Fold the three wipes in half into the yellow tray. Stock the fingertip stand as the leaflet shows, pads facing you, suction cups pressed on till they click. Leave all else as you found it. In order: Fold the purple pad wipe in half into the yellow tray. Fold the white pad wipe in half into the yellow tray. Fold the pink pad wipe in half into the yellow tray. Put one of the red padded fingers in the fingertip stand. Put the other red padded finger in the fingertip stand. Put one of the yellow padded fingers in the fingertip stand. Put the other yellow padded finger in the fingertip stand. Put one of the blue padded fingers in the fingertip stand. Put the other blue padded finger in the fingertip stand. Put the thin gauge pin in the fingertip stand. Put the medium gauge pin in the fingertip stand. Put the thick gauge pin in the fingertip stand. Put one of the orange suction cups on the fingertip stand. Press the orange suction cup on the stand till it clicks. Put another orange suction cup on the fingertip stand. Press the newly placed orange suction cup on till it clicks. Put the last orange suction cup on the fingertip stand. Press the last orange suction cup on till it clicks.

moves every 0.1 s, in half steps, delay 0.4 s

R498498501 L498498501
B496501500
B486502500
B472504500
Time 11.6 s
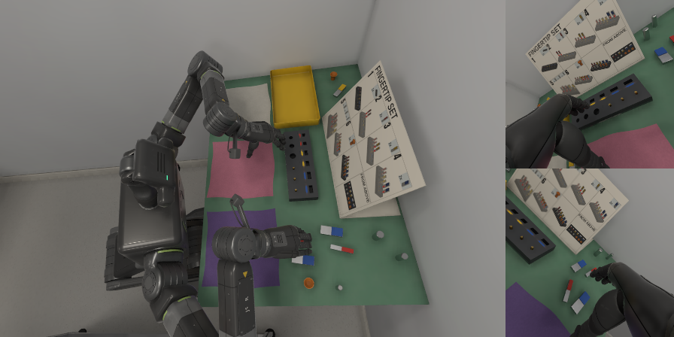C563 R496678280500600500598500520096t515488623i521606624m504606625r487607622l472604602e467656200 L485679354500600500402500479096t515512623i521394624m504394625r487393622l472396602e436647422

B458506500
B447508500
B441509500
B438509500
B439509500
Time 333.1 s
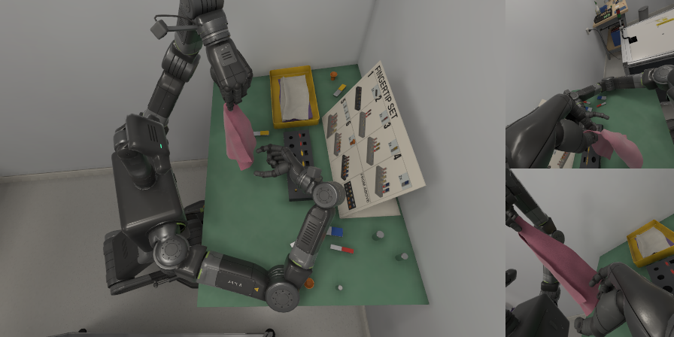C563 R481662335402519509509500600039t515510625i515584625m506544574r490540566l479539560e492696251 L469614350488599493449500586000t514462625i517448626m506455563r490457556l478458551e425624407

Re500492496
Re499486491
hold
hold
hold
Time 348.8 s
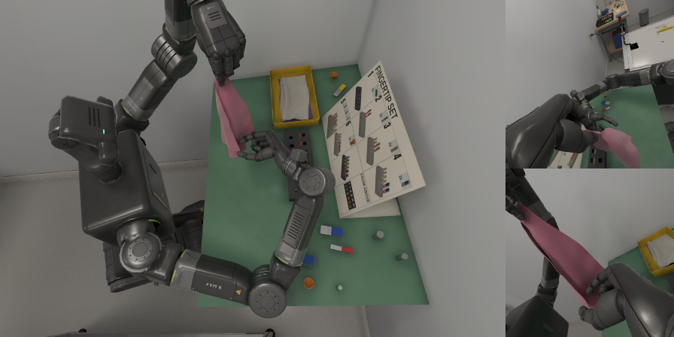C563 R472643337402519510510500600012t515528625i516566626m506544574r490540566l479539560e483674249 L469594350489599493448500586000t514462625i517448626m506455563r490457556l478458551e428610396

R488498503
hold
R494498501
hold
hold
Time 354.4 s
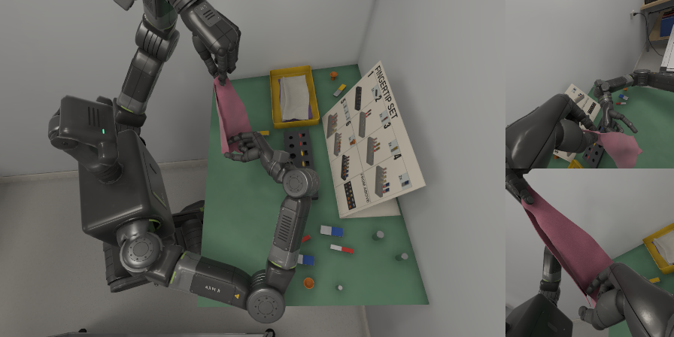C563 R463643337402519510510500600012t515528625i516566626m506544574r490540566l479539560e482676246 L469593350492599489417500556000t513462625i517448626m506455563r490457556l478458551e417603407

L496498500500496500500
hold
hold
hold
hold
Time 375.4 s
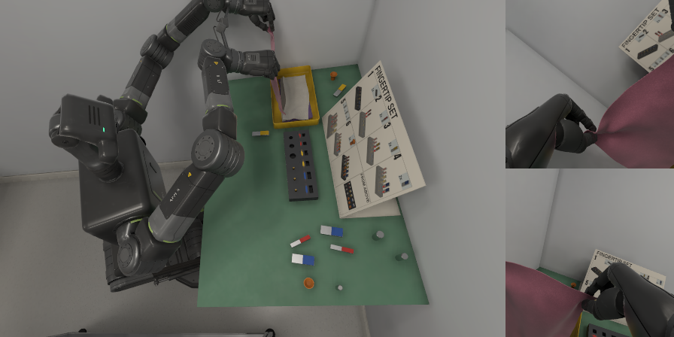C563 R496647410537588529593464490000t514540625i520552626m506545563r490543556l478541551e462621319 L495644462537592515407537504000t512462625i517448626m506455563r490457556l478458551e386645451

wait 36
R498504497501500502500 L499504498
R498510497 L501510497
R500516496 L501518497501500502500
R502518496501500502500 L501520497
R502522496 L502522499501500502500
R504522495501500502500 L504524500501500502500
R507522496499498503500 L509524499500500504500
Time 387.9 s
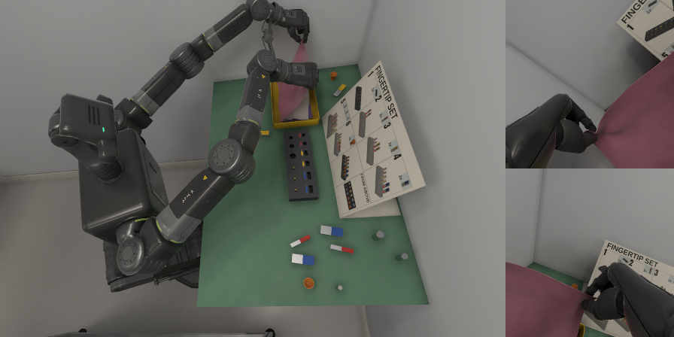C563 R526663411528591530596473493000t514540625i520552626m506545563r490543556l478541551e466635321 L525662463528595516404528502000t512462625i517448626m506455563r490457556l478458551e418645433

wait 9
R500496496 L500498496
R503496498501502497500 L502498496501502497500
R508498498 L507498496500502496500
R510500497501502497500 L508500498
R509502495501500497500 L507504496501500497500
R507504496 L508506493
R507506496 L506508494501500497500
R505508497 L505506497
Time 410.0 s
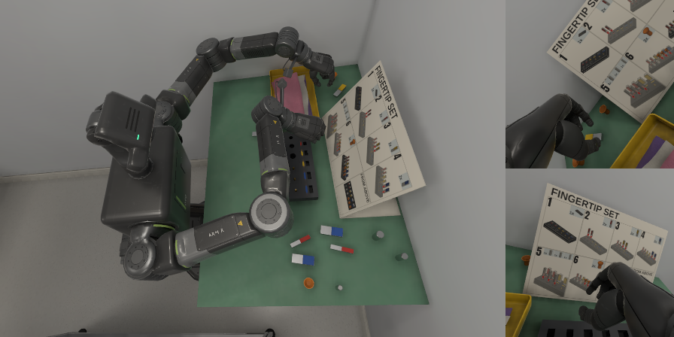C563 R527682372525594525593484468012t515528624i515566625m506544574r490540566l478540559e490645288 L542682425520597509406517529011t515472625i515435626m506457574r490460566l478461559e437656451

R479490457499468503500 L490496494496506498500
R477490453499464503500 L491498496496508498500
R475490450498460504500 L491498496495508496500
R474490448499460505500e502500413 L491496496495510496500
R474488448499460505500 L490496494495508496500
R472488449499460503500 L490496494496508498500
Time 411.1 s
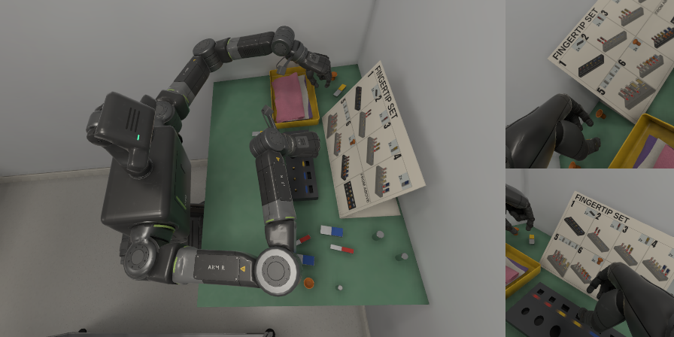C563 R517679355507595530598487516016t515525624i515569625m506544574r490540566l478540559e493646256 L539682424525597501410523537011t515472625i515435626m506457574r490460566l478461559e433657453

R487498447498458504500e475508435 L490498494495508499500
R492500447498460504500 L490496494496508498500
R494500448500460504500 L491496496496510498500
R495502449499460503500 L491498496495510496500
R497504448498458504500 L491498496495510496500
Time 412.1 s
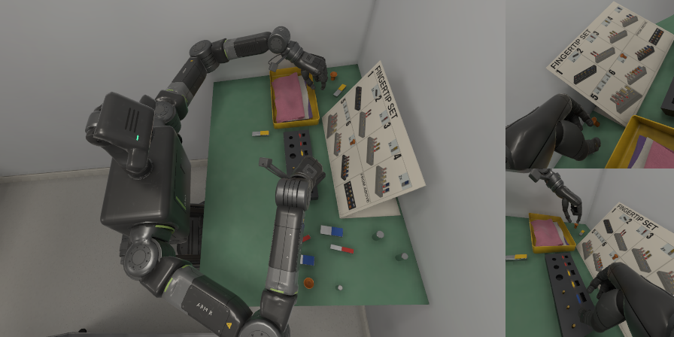C563 R511679330482596524566494575016t515525624i515569625m506544574r490540566l478540559e483653226 L536682422529595490418530549011t515472625i515435626m506457574r490460566l478461559e428659454

R497504448498458504500 L491498496493508497500
R497506448498458504500e500506500 L491498496495508496500
R498506450499458503500 L490498494496508498500
R500510449499460503500 L490498494496510498500
R500514449498460504500 L491496496496510498500
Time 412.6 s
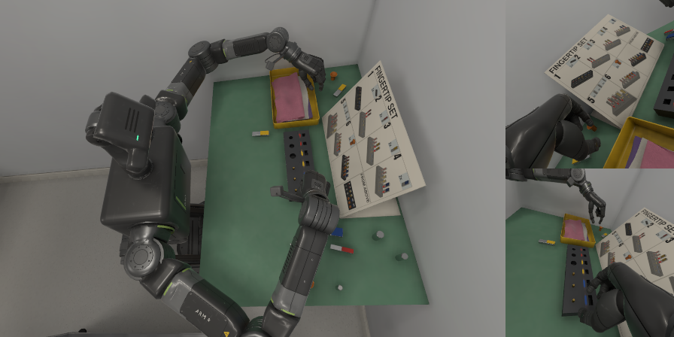C563 R511680317473595515538497593016t515525624i515569625m506544574r490540566l478540559e481658222 L534682421530594484423534553011t515472625i515435626m506457574r490460566l478461559e427660455

R501518451498460504500 L491496496495508496500
R502522452498462504500 L491498496496508498500
R504526456498464504500 L491500496496508498500
R505532457498468504500 L492498495496508498500
R508534463499472503500 L492498495496506498500
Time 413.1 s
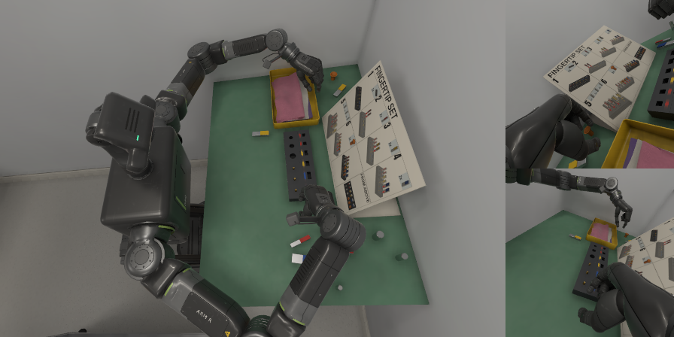C563 R510683305467594503504498600016t515525624i515569625m506544574r490540566l478540559e481660222 L532682420531592478428538558011t515472625i515435626m506457574r490460566l478461559e426662455

R507532465498476501500 L493498497497506499500
R506530471498478501500 L493496497497504499500
R503526475498482501500 L495496496497504499500
R504522479498484501500 L495498496499504498500
R503516482498488501500e504498507
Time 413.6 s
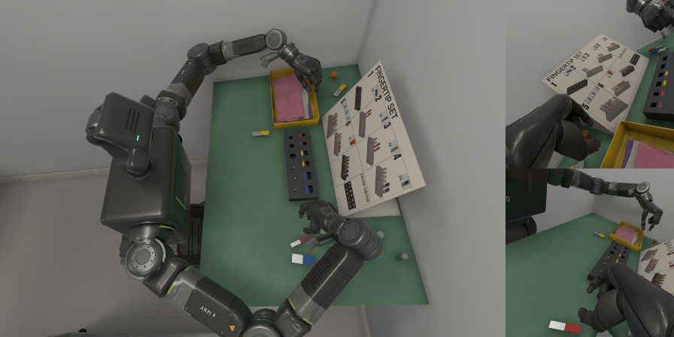C563 R512690294465593492476499597016t515525624i515569625m506544574r490540566l478540559e482663225 L530682419532591473432542560011t515472625i515435626m506457574r490460566l478461559e425663455

R502512487500490500500 L496498498499502498500
R501506490
hold
hold
hold
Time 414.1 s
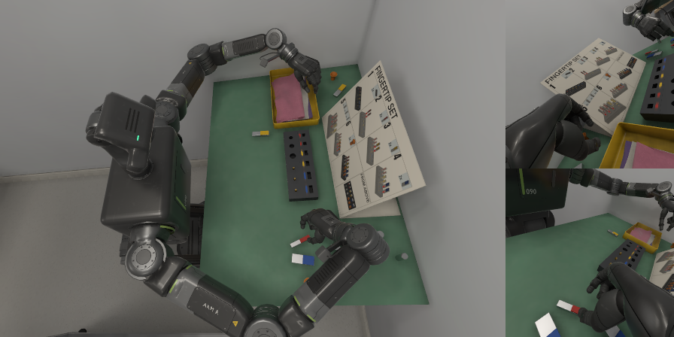C563 R513696288465593486461500592016t515525624i515569625m506544574r490540566l478540559e483665227 L529682419531590471435543562011t515472625i515435626m506457574r490460566l478461559e425663455

hold
hold
R499498498 L500496496
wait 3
R499500498
R499504498
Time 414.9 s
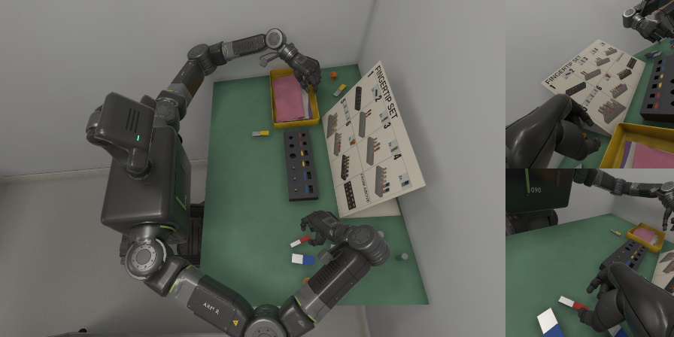C563 R514697287466593485460500591016t515525624i515569625m506544574r490540566l478540559e483665227 L529682419532590470435544562011t515472625i515435626m506457574r490460566l478461559e425663455

R499508498
R499510498500498500500
R499512498
R499512498
R499510498
R499510498
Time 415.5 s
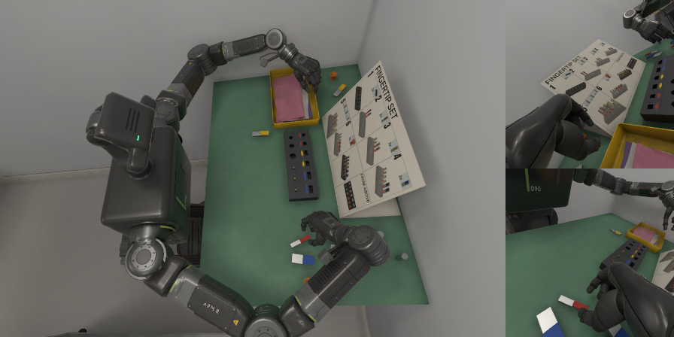C563 R514698287466593485459500591016t515525624i515569625m506544574r490540566l478540559e483665227 L529682419532590470435544562011t515472625i515435626m506457574r490460566l478461559e425663455

R499510498
R499512498
R499512498
R499512498
R499510498
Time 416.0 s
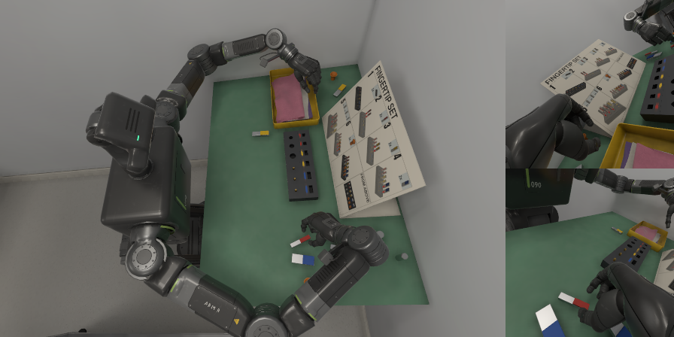C563 R514701287466593485459500591016t515525624i515569625m506544574r490540566l478540559e483667228 L529682419532590470435544562011t515472625i515435626m506457574r490460566l478461559e425663455

R499510498498500501500
R499512498
R499512498
R499512498
R499510498
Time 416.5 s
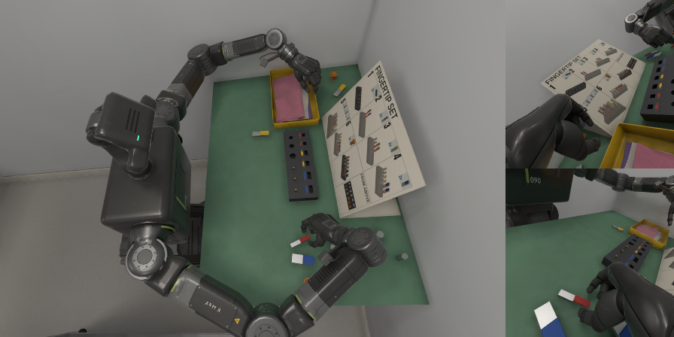C563 R514704287466593485459500591016t515525624i515569625m506544574r490540566l478540559e483668228 L529682419532590470435544562011t515472625i515435626m506457574r490460566l478461559e425663455

R497510499
R497508499
R499508498
R499506498
hold
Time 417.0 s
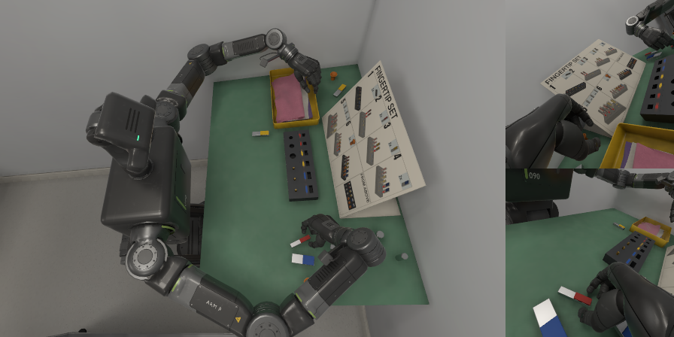C563 R515708287465592484459500591016t515525624i515569625m506544574r490540566l478540559e483670229 L529682419532590470435544562011t515472625i515435626m506457574r490460566l478461559e425663455

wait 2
Rt500505500i500497500
hold
Rt500505500i500497500
Rt500504500i500496500
Rt500504500
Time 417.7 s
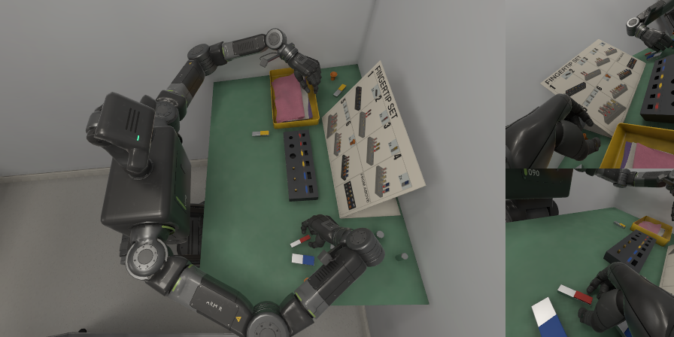C563 R515709288465592484459500591016t515525624i515569625m506544574r490540566l478540559e483671229 L529682419532590470435544562011t515472625i515435626m506457574r490460566l478461559e425663455

Rt500504500i500496500
Rt500504500i500496500
Rt499504500i500496500
Rt499504500i500496500
Rt500505498i501495498
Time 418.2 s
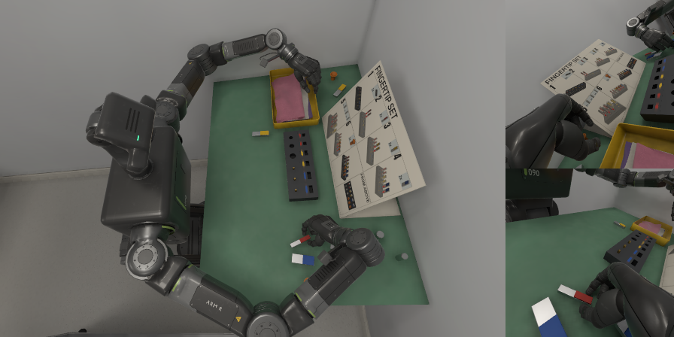C563 R515709288465592484459500591007t515531624i516563625m506544574r490540566l478540559e483671229 L529682419532590470435544562011t515472625i515435626m506457574r490460566l478461559e425663455

Rt501513495i502488495m500500497r500500497l501500498 L499498498
Rt502519492i503482492
Rt501514495i502487495m500500497r500500497l501501497
Rt500507498i501493498m500500497r500500497
Rm500500497r500500497l500500498
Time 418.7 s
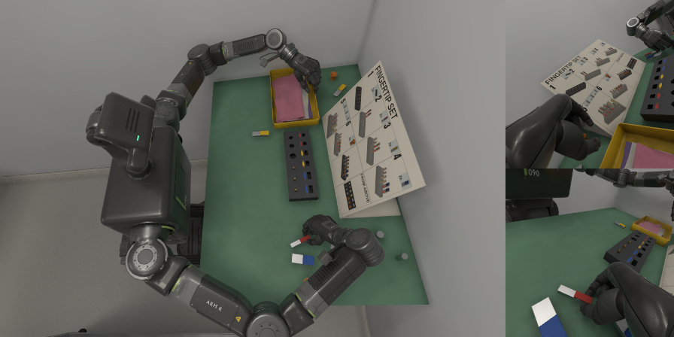C563 R515709288465592484459500591002t515535624i516560625m506544574r490540566l478540559e483671229 L529682419532590470435544562011t515472625i515435626m506457574r490460566l478461559e425663455

Rt501507498m500500497r500500497l500500498
Rm500500497r500500497l500500498
hold
Rm500500497r500501498l500501498
hold
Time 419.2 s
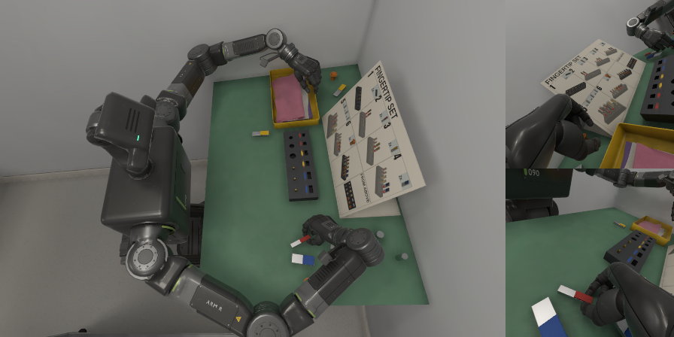C563 R515709288465592484459500591002t515535624i516560625m507544569r490540561l479540555e483671229 L530682419532590470435544562011t515472625i515435626m506457574r490460566l478461559e425663455

Rm500500497r500501498l500501498
hold
hold
Rm500501499r500502499
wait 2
R498492497
R498484497
R499476498
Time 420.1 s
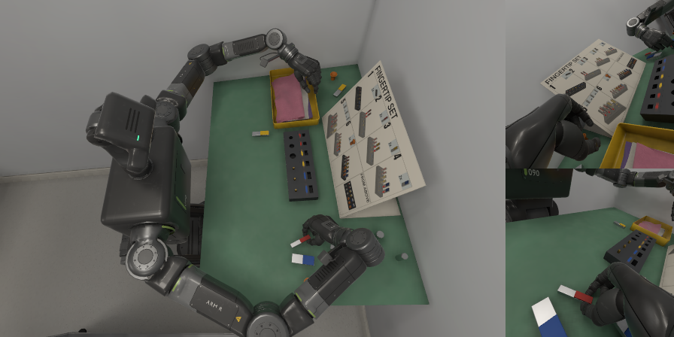C563 R515709288465592484459500591002t515535624i516560625m507545563r490542556l478542551e483671229 L530682419532590470435544562011t515472625i515435626m506457574r490460566l478461559e425663455

R497472499
R497470499
R497472499e502482499
R499474498
R499476498
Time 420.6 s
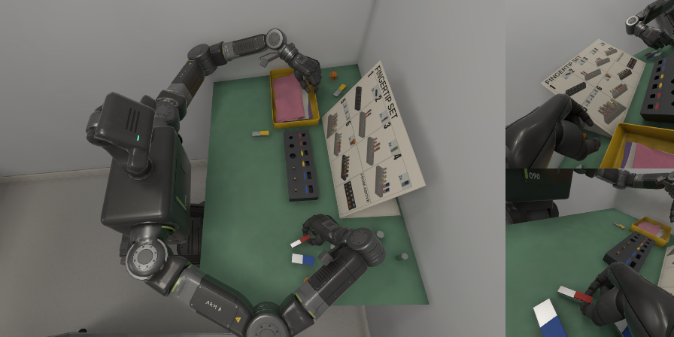C563 R515707287465592484459500591002t515535624i516560625m507545562r490543556l478542551e483670229 L530682419532590470435544562011t515472625i515435626m506457574r490460566l478461559e425663455

R498478497
R497480499
R499482498
R499484498
R498488497
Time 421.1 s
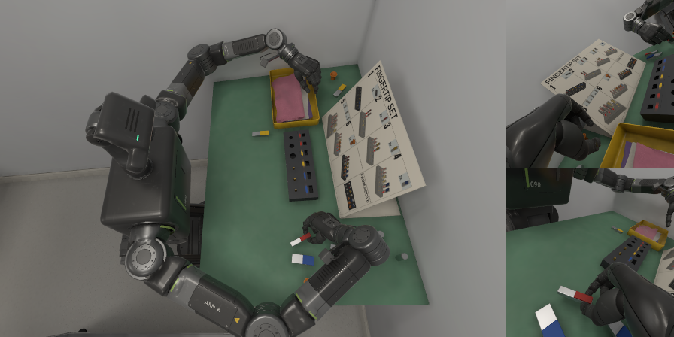C563 R515701288465593484459500591002t515535624i516560625m507545562r490543556l478542551e484666229 L530682419532590470435544562011t515472625i515435626m506457574r490460566l478461559e425663455

R496490498
hold
R499496498
hold
hold
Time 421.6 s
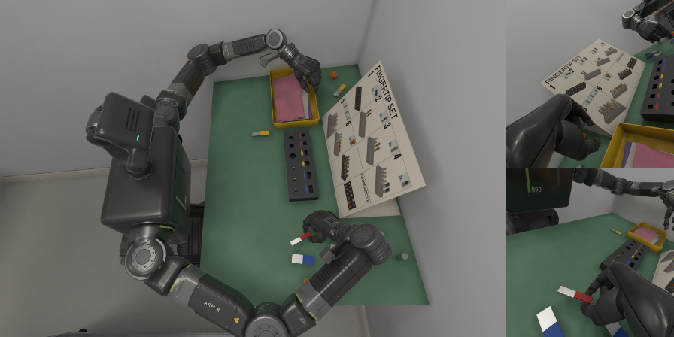C563 R515697287465592484459500591002t515535624i516560625m507545562r490543556l478542551e484665229 L530682419532590470435544562011t515472625i515435626m506457574r490460566l478461559e425663455

hold
R496490505502500492500
R492480514504502484500
R492470521506504478500
R489466525506506475500
R489462528509506472500
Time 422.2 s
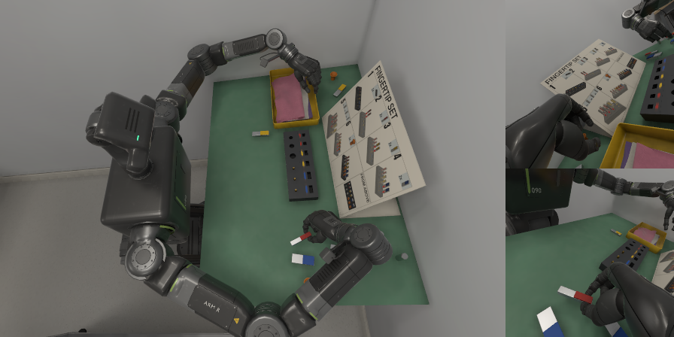C563 R515697288466593484459500591002t515535624i516560625m507545562r490543556l478542551e484665229 L530682419532590470435544562011t515472625i515435626m506457574r490460566l478461559e425663455

R488460530509506469500
R488462535509506469500
R490464541509506469500e496482489
R490468546508506467500
R492472549510506466500
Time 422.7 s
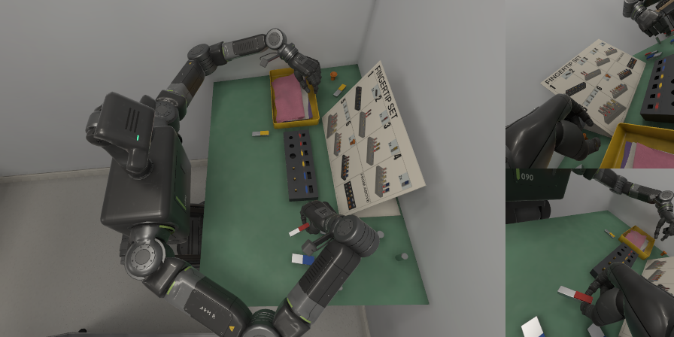C563 R513690294484598490462503593002t515535624i516560625m507545562r490543556l478542551e482662225 L530682419532590470435544562011t515472625i515435626m506457574r490460566l478461559e425663455

R491478555510506466500
R492482561511508468500
R492488565509508469500
R496492568509506469500t501509497
R495494570508506467500t501508498
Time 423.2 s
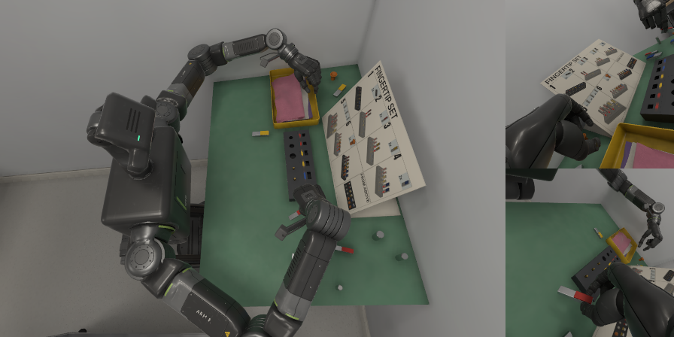C563 R513683305511599497468506595002t515535624i516560625m507545562r490543556l478542551e481659222 L530682419532590470435544562011t515472625i515435626m506457574r490460566l478461559e425664455

R495494570508506467500e516490530
R495494570508506467500t502509497i502491497
R495492570508506467500t502512496i502489496
R495494570509506469500t502514495i502487495
R495496570509506469500t501515495i502485495
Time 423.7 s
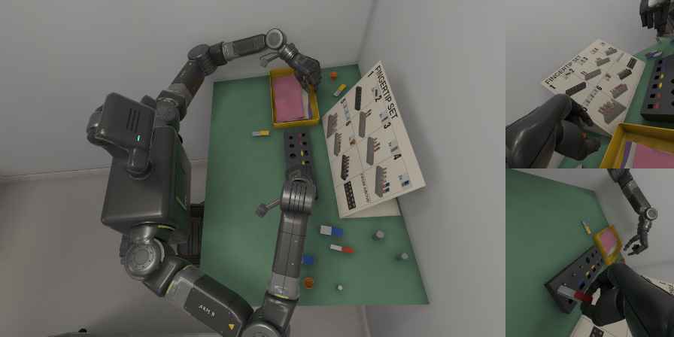C563 R513680322537593503476507597002t515535624i516560625m507545562r490543556l478542551e484658226 L530682419532590470435544562011t515472625i515435626m506457574r490460566l478461559e425664455

R497498569509506469500t502517494i503483494
R498500571508504470500t502518493i503482493
R500500570507504473500
R503502571508504474500
R504504570507504477500
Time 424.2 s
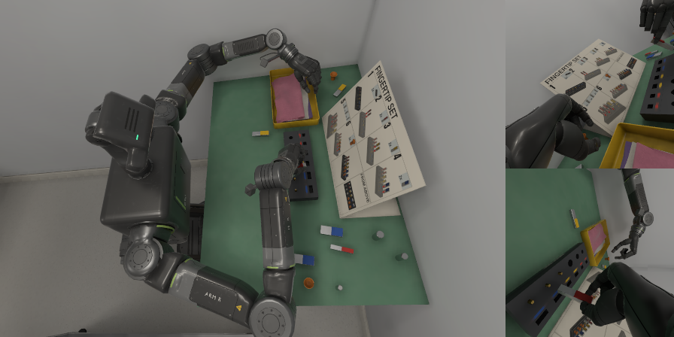C563 R513679340560580506482506598001t516536624i516559625m507545562r490543556l478542551e488656237 L530682419532590470435544562011t515472625i515435626m506457574r490460566l478461559e425663455

R504508570507504480500
R505508567505504481500
R506510564505504481500e505512567
R505508560506504483500e502510562
R506508557504502484500
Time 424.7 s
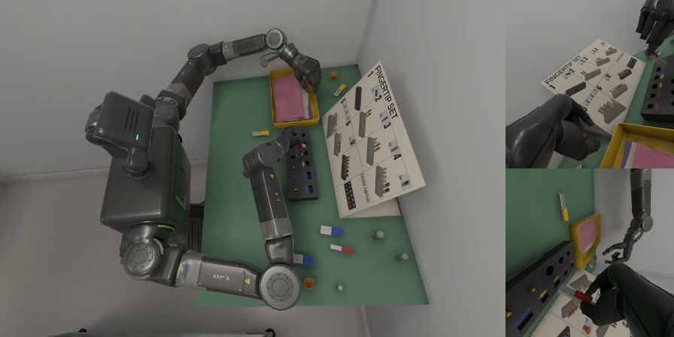C563 R514680357576565508487503599001t516536624i516559625m507545562r490543556l478542551e492659252 L530682419532590470435544562011t515472625i515435626m506457574r490460566l478461559e425663455

R506506552505502485500
R504506546503502486500t500511496i502488496
R503508540503502489500t500509497i501490497
R503508536502500492500t500507498i501493498
R500512528503500493500
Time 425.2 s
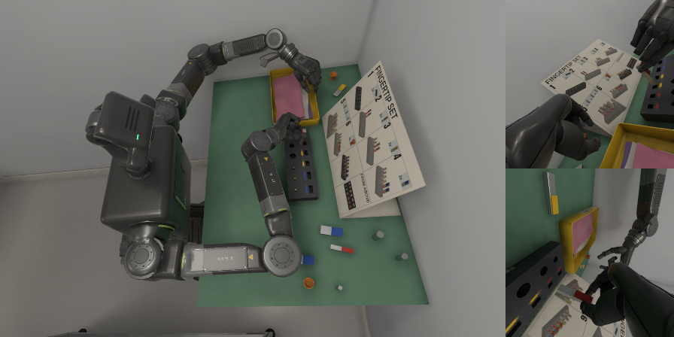C563 R516682373584553507490501600001t516536624i516559625m507545562r490543556l478542551e493662268 L530682419532590470435544562011t515472625i515435626m506457574r490460566l478461559e425663455

R499514522
R497516514
R498512508
R498506504
hold
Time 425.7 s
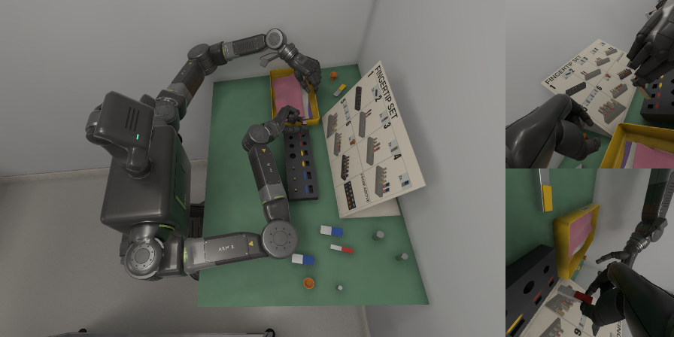C563 R517684382588547508492500600002t516535624i516560625m507545562r490543556l478542551e492665277 L530682419532590470435544562011t515472625i515435626m506457574r490460566l478461559e425663455

R499498498
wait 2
R498498497499500498500
R498500497500500496500
R498502497500500493500
R498504497500500493500
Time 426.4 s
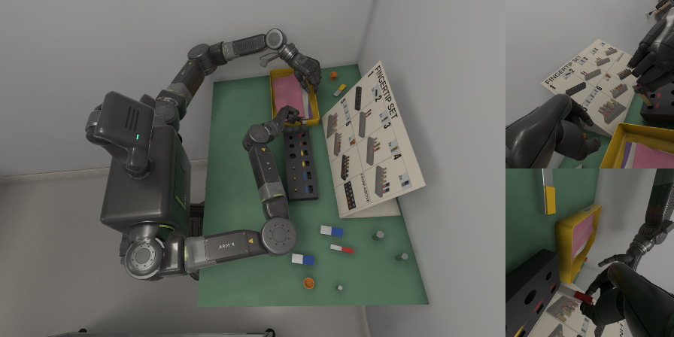C563 R517687385588546508492500600002t516535624i516560625m507545562r490543556l478542551e492668280 L530682419532590470435544562011t515472625i515435626m506457574r490460566l478461559e425663455

R498504497500498493500
R498504497501498495500
R500502496501498495500
R498502497500500496500
R499500498500500496500
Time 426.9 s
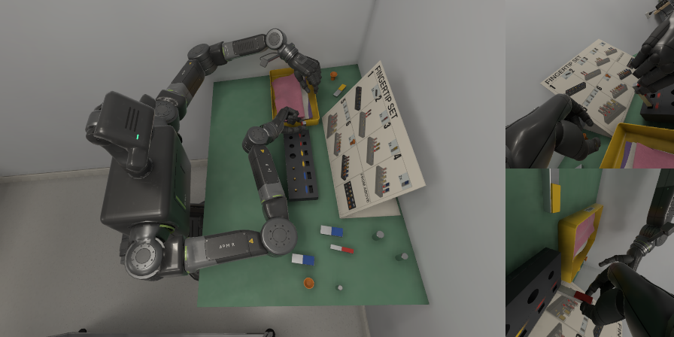C563 R517688384590543508491500600002t516535624i516560625m507545562r490543556l478542551e491669280 L530682419532590470435544562011t515472625i515435626m506457574r490460566l478461559e425663455

R497500499500500496500
R499500498
hold
hold
hold
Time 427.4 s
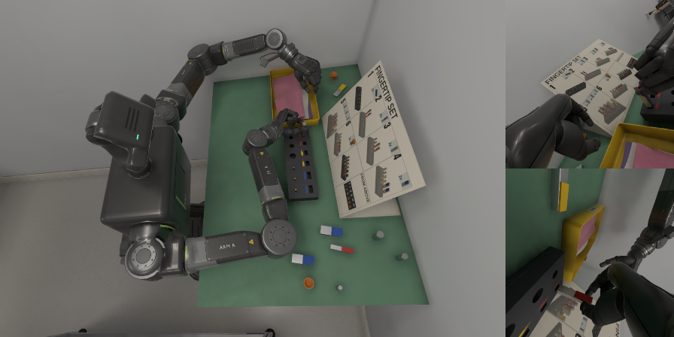C563 R518689384592539509491500600002t516535624i516560625m507545562r490543556l478542551e491670279 L530682419532590470435544562011t515472625i515435626m506457574r490460566l478461559e425663455

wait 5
R497500499
hold
R496502498
R498502497
R498502497
R499502498
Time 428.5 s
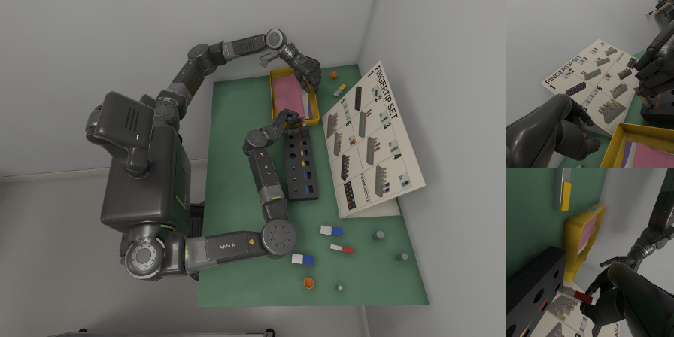C563 R518689384592538509491500600002t516535624i516560625m507545562r490543556l478542551e491670279 L530682419532590470435544562011t515472625i515435626m506457574r490460566l478461559e425663455

hold
R497502499
R496504498
R498506497
R498506497
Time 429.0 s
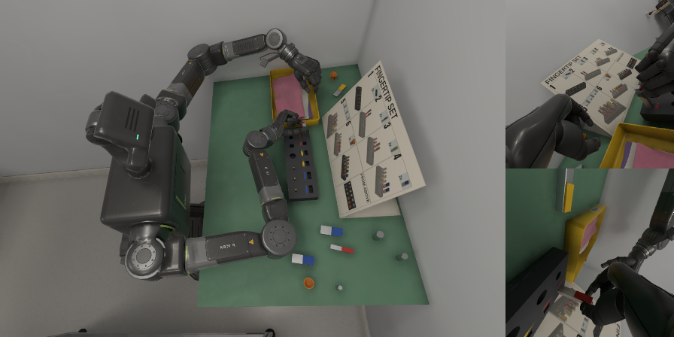C563 R518690384592538508491500600002t516535624i516560625m507545562r490543556l478542551e491671279 L530682419532590470435544562011t515472625i515435626m506457574r490460566l478461559e425663455

R499504498
R499506498
R499504498
R498506497
R498506497
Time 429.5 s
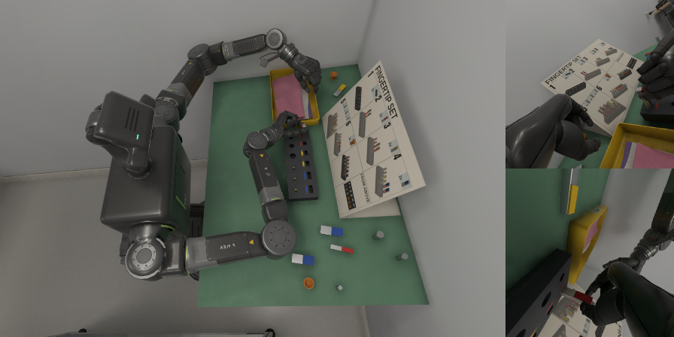C563 R518692384592538509491500600002t516535624i516560625m507545562r490543556l478542551e491672279 L530682419532590470435544562011t515472625i515435626m506457574r490460566l478461559e425663455

R496506498
R497506499
R499506498
R499506498e501498502
R498506497
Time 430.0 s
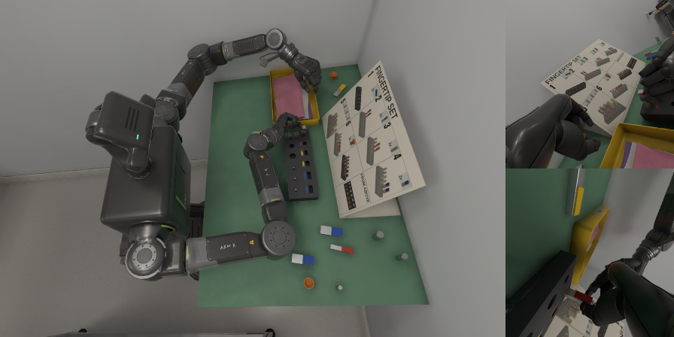C563 R518694384592538509491500600002t516535624i516560625m507545562r490543556l478542551e491673279 L530682419532590470435544562011t515472625i515435626m506457574r490460566l478461559e425663455

R499496498i501491497
R499496498t502509497i502490496
hold
Rt502510497
Ri501490497
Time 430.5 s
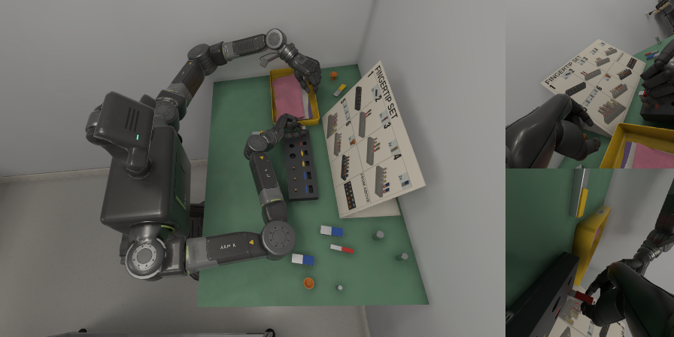C563 R517695384592538509491500600002t514535624i516560625m507545562r490543556l478542551e491674279 L529682419532590470435544562011t515472625i515435626m506457574r490460566l478461559e425663455

hold
Rt501508498i501493498
Rt501502499i501497499
Rt500499500i500501500
Rt500499500
Rt500498500i500502500
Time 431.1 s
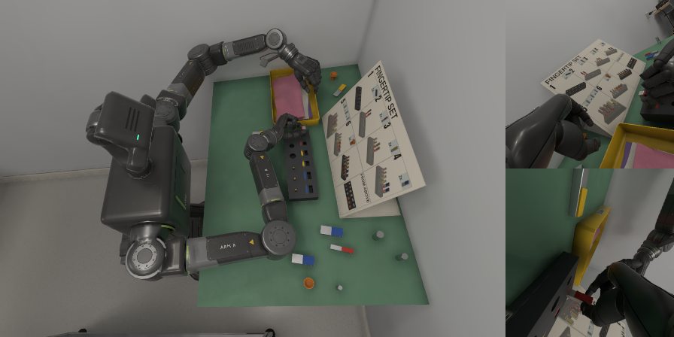C563 R518695384592538509491500600003t515534624i516560625m507545562r490543556l478542551e491673279 L530682419532590470435544562011t515472625i515435626m506457574r490460566l478461559e425663455

Rt500498500i500502500
Rt500493500i500506500m500500502r500499501l500499501
Rr500497503
Ri499504500m500498507r500498506l501498505
Rt500498500m500498508l501499504
Rm499499507r500500503
Rm499499503r500500502l500500502
Rm500500502r500500502
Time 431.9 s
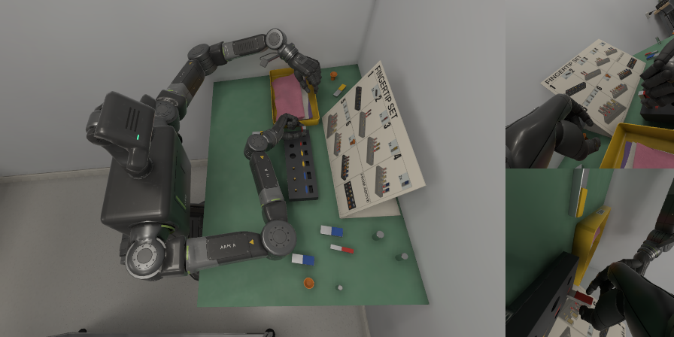C563 R518695384592538509491500600013t515528624i516566625m507545564r490541557l478541552e491673279 L530682419532590470435544562011t515472625i515435626m506457574r490460566l478461559e425663455

Rm500501502r500500502l500500502
Rr500500502l500500502
Rr500500502
Rl500500501
Rl501500501
R489494497
